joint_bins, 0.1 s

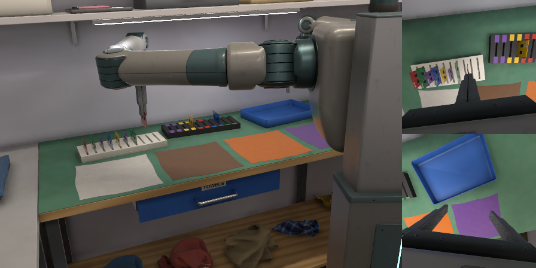R joints 91 8 -83 74 -91 97 -114, 669 29 160, 0 0 -100, 0 -100 0, 128. L joints 75 84 -69 88 88 -95 31, 487 674 131, 0 0 -100, 45 -89 0, 0. Torso joints 654. Base. Camera -877 389 534, 94 5 -34, 4 -100 -4

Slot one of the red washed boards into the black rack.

128 128 128 128 128 128 128 255 129 122 128 129 127 126 133 0 128 128 128 128
